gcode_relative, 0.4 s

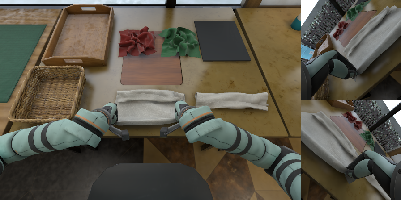R 352 -97 40, -6 0 -100, 100 1 -6, 0, tips 10 31 105, 15 42 105, 3 42 106. L 343 126 41, -6 0 -100, -100 0 6, 0, tips 12 -30 105, 15 -40 105, 4 -40 105. Base. Head 0 52. Camera 161 0 543, 46 0 -89, 0 -100 0

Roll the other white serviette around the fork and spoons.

T1 G91 G1 X15.8 Y0.1 Z19.0 A0.1 B3.3 C0.0 S0.1
T2 G91 G1 X16.8 Y-0.7 Z18.7 A-0.1 B3.2 C0.0 S0.0
